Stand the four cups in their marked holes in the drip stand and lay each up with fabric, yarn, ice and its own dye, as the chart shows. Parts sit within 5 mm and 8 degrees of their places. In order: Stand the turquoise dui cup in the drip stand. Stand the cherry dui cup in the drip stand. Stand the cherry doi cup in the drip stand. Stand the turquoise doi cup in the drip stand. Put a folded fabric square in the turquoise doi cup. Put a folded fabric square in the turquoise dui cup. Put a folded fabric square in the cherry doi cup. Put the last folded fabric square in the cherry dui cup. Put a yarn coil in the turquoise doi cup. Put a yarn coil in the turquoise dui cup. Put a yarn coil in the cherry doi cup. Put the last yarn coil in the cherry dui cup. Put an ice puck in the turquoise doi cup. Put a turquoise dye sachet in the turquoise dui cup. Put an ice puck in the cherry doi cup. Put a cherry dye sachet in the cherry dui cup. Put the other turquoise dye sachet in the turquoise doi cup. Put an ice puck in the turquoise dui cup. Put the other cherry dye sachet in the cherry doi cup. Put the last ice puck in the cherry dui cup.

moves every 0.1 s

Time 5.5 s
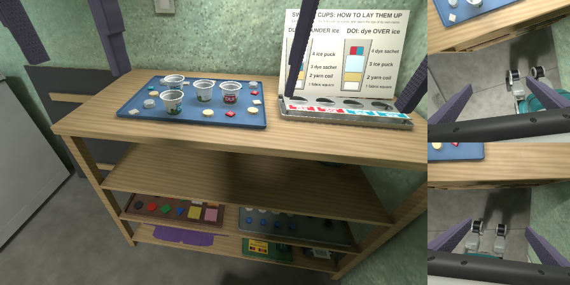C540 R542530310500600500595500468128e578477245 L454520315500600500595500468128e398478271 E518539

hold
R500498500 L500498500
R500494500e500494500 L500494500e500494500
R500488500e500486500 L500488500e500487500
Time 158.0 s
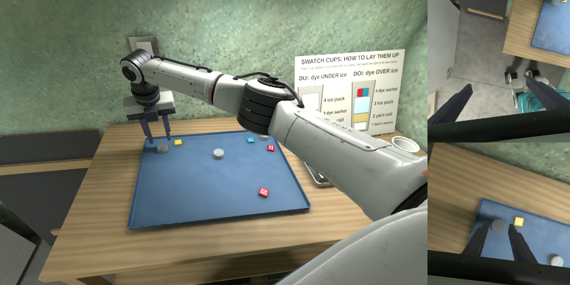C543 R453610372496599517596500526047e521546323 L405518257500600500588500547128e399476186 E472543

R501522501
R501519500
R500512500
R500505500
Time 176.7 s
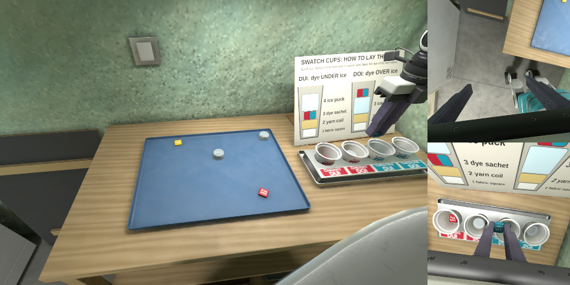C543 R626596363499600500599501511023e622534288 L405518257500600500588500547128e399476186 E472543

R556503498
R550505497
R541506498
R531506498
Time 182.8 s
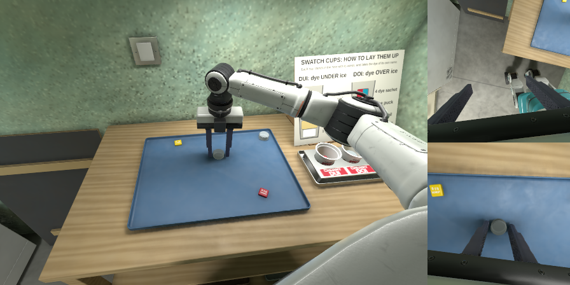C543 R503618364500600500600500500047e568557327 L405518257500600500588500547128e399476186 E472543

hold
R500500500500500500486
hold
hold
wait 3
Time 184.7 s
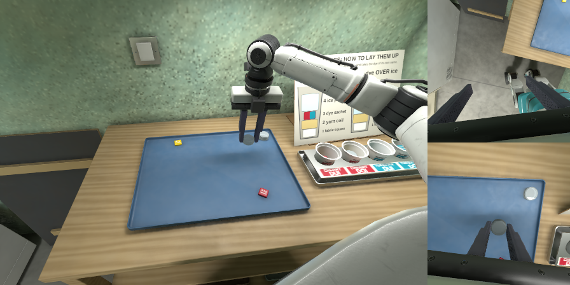C543 R529602365499600500600501500036e589548321 L405518257500600500588500547128e399476186 E472543

R560488508
R560490508
R561492508
R561493508
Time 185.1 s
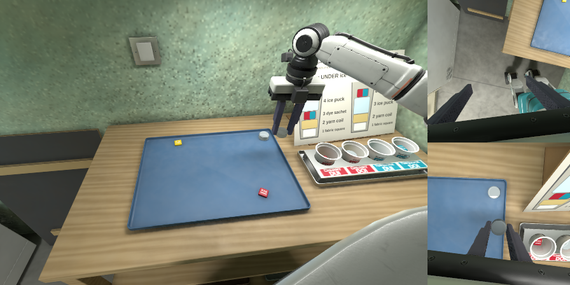C543 R556598368499600500600501500036e604544312 L405518257500600500588500547128e399476186 E472543

R561494507
R561495504
R561496502
R561497499
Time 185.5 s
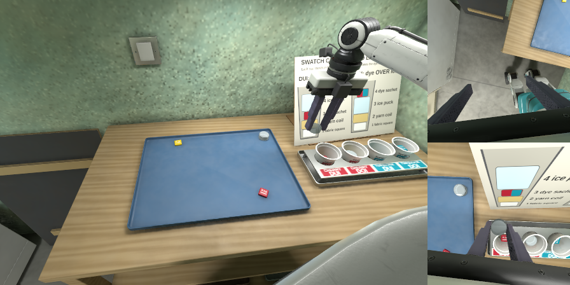C543 R579596370499600500600501500036e613540303 L405518257500600500588500547128e399476186 E472543

R561498496
R561499492
R560500488
R554502485
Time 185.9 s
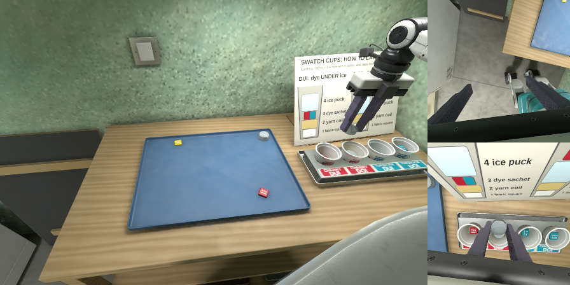C543 R609595367499600500600501500036e620536293 L405518257500600500588500547128e399476186 E472543

R547504484
R538505485e510494481
R529506487
R518506490
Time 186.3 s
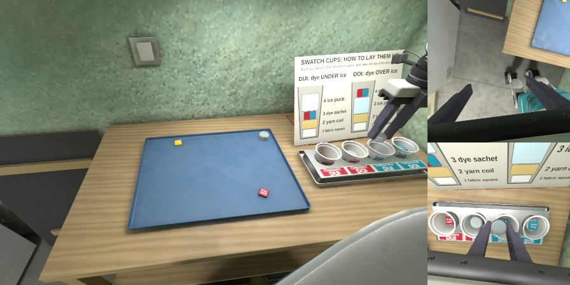C543 R625597361500600500600500500036e624532285 L405518257500600500588500547128e399476186 E472543

R511507494
hold
R501501500
hold
hold
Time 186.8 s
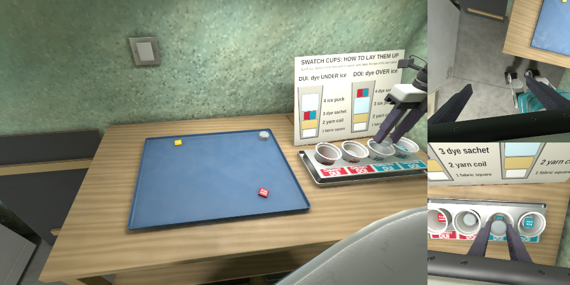C543 R629599359500600500600500500036e625532284 L405518257500600500588500547128e399476186 E472543

R500502499
R501505499
R501509499
R501511499
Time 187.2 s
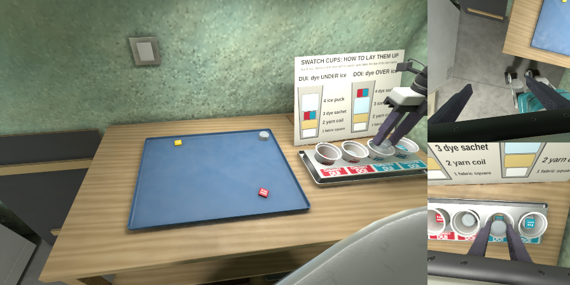C543 R629602358500600500600500500036e625532284 L405518257500600500588500547128e399476186 E472543

R501509499
R500505500500500500510
R500502500500500500506
hold
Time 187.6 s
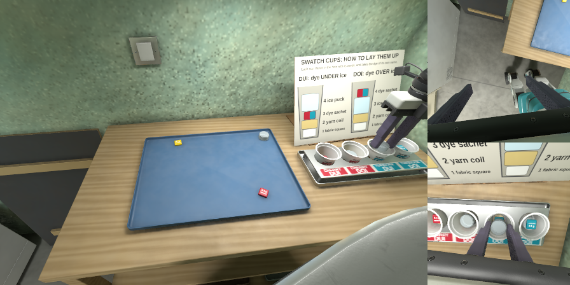C543 R630604358500600500600500500044e625532284 L405518257500600500588500547128e399476186 E472543

hold
hold
hold
R500495500
R499488500
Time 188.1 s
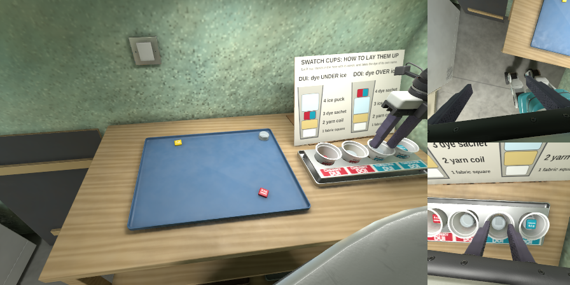C543 R630603358500600500600500500042e625532283 L405518257500600500588500547128e399476186 E472543

R493480498
R485477495500501500494
R472482491500503500500
R459490487500505500500
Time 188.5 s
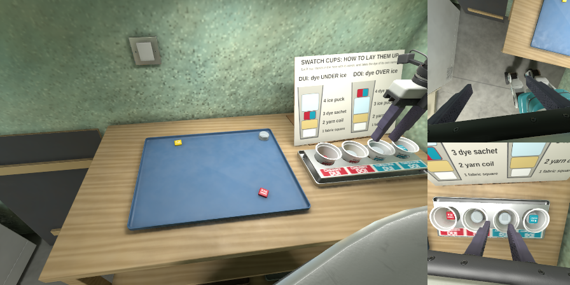C543 R623595356500600500600500498042e626530281 L405518257500600500588500547128e399476186 E472543

R452497484500506500500
R451502483499507501500
R450505483499507501500
R449506484500507501500
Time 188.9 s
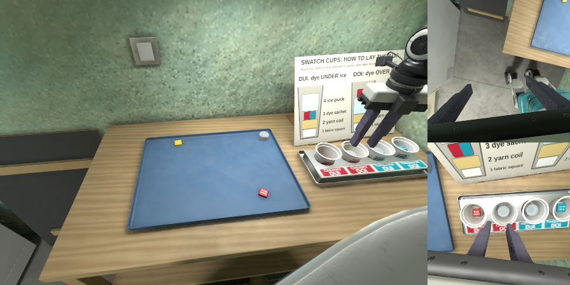C543 R602595349501600500599499488036e626529278 L405518257500600500588500547128e399476186 E472543

R449507484500508501500
R450508483499508501500
R450508483499508501500
R451508484500508501500
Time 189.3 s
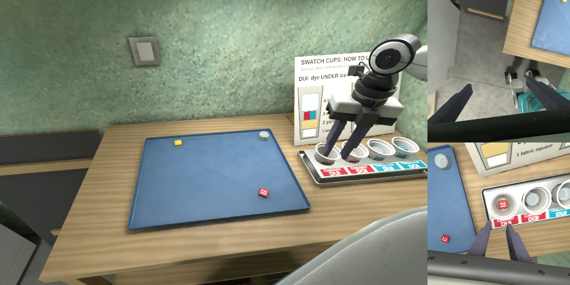C543 R580598342501600500597499476036e625530282 L405518257500600500588500547128e399476186 E472543

R451509484500508501500
R450510484499507501500
R450510484499507501500
R451510484500507501500
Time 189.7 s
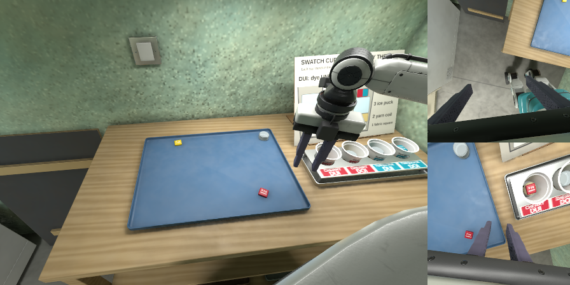C543 R558602335501600500594499465036e620536293 L405518257500600500588500547128e399476186 E472543

R453510485500507501500
R456511485500506501500e476516529
R463510487500504500500e478512525
R471509491500503500500
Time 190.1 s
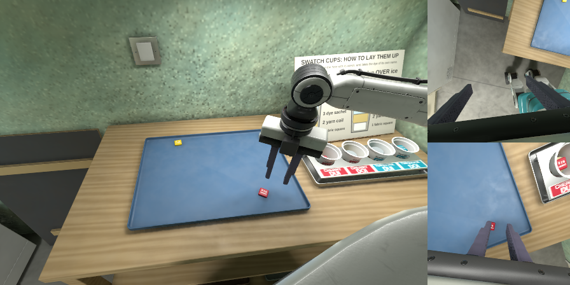C543 R539606329501600500591499457036e610543306 L405518257500600500588500547128e399476186 E472543

R480508494
R488507496
hold
R499501499
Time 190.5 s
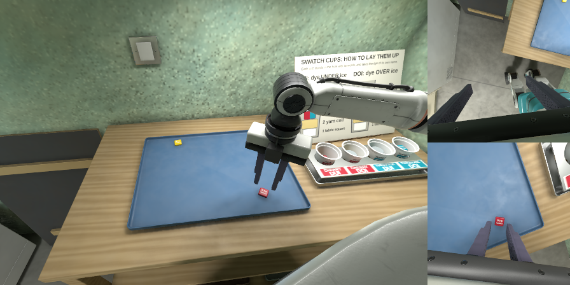C543 R533609327501600500590499456036e606546310 L405518257500600500588500547128e399476186 E472543

R500500500
hold
R500501500
R501505500
R502511500
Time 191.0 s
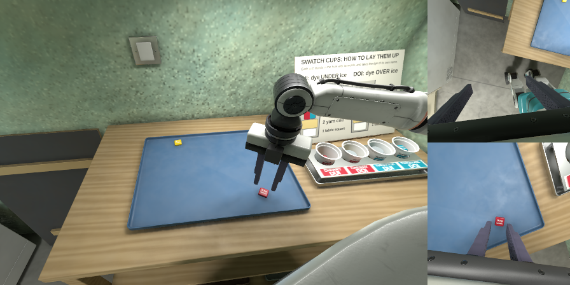C543 R533609327500600500590500456036e606546309 L405518257500600500588500547128e399476186 E472543

R502518500
R501522500
R500519500
R500512500
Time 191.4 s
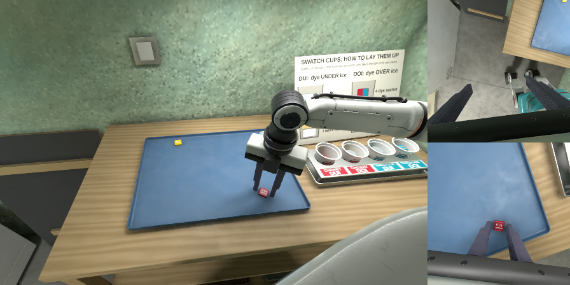C543 R534618327501600500590499456036e606548309 L405518257500600500588500547128e399476186 E472543

R500505499
hold
R500500500
R500500500500500500485
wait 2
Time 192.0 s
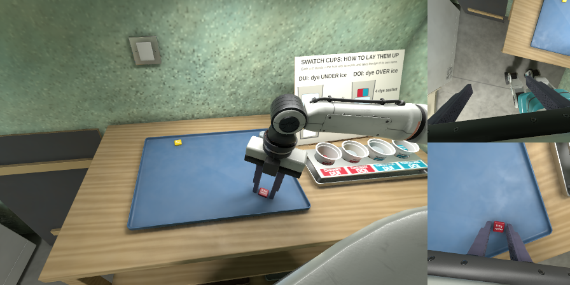C543 R534619327501600500590499456036e606548309 L405518257500600500588500547128e399476186 E472543

hold
hold
hold
hold
hold
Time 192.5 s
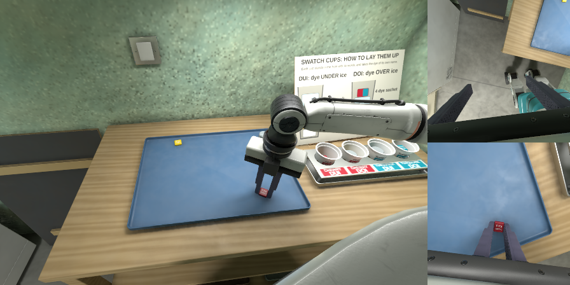C543 R534619327500600500590499456023e606548309 L405518257500600500588500547128e399476186 E472543

R501495501
R502488501
R508480503
R517474506500498500500
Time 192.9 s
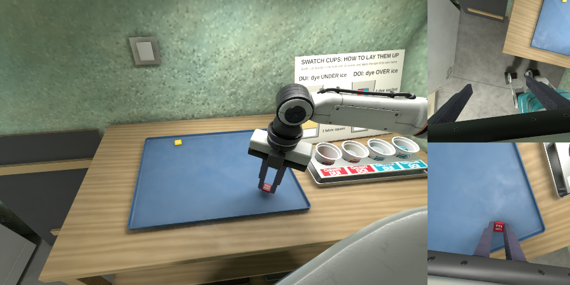C543 R535614327500600500590500456023e608546308 L405518257500600500588500547128e399476186 E472543

R529472510500495500500
R539473512500492500500
R545477513500490500500
R548482513500489500500
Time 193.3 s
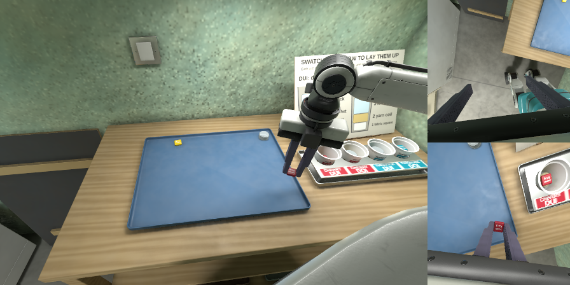C543 R554602333500600500595500468023e617538297 L405518257500600500588500547128e399476186 E472543

R550486514499488500500
R552488514499487499500
R552491514500487499500
R551493515500487499500
